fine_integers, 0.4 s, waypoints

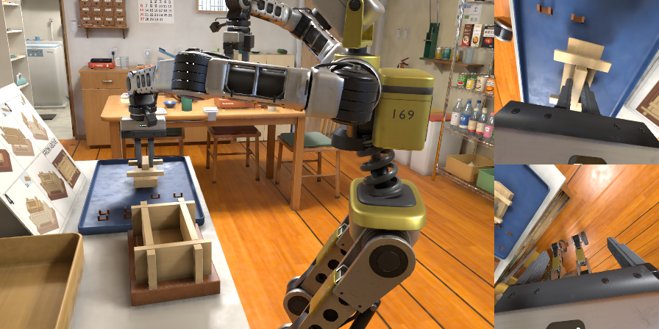R 374 -208 274, 0 0 -100, -14 -99 0, 110. L 554 56 64, 0 0 -100, 91 42 0, 17. Camera 63 1058 423, 20 -93 -31, -98 -22 2
37407,-20824,27448,-31324,2251,18,11000,55433,5646,6389,16886,26487,21,1730

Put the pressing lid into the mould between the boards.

37393,-20817,27450,-31323,2251,11,11000,53480,8905,13033,16830,26520,25,38
